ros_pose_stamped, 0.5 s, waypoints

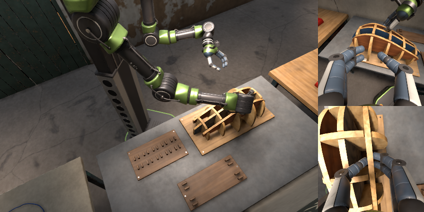R 661 -60 167, 38 29 -88, 68 -73 5, 7, tips 0 -13 145, 12 10 146, -12 10 146. L 509 146 252, 71 -50 -50, -57 -82 0, 30, tips 0 24 145, 12 -23 147, -12 -23 147. Base. Camera 480 -686 1044, -25 50 -83, 95 30 -11
right_pose: {position: {x: 0.6608, y: -0.0598, z: 0.1675}, orientation: {x: -0.900, y: -0.358, z: -0.240, w: 0.066}}
right_gripper: {position: 0.0065}
right_thumb: {thumb_x: 0.0000, thumb_y: -0.0132, thumb_z: 0.1451}
right_index: {index_x: 0.0115, index_y: 0.0104, index_z: 0.1463}
right_middle: {middle_x: -0.0115, middle_y: 0.0104, middle_z: 0.1464}
left_pose: {position: {x: 0.5094, y: 0.1455, z: 0.2515}, orientation: {x: 0.826, y: -0.261, z: 0.477, w: 0.151}}
left_gripper: {position: 0.0297}
left_thumb: {thumb_x: 0.0000, thumb_y: 0.0239, thumb_z: 0.1450}
left_index: {index_x: 0.0115, index_y: -0.0231, index_z: 0.1468}
left_middle: {middle_x: -0.0115, middle_y: -0.0228, middle_z: 0.1465}
base: {forward: 0.0000, left: 0.0000, turn_left: 0.000}

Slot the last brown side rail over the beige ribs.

right_pose: {position: {x: 0.6555, y: -0.0590, z: 0.2160}, orientation: {x: -0.900, y: -0.358, z: -0.239, w: 0.065}}
right_gripper: {position: 0.0266}
right_thumb: {thumb_x: 0.0000, thumb_y: -0.0235, thumb_z: 0.1453}
right_index: {index_x: 0.0115, index_y: 0.0223, index_z: 0.1467}
right_middle: {middle_x: -0.0115, middle_y: 0.0223, middle_z: 0.1469}
left_pose: {position: {x: 0.5096, y: 0.1448, z: 0.2516}, orientation: {x: 0.826, y: -0.261, z: 0.476, w: 0.151}}
left_gripper: {position: 0.0302}
left_index: {index_x: 0.0115, index_y: -0.0227, index_z: 0.1469}
left_middle: {middle_x: -0.0115, middle_y: -0.0227, middle_z: 0.1466}
base: {forward: 0.0002, left: -0.0001, turn_left: 0.001}
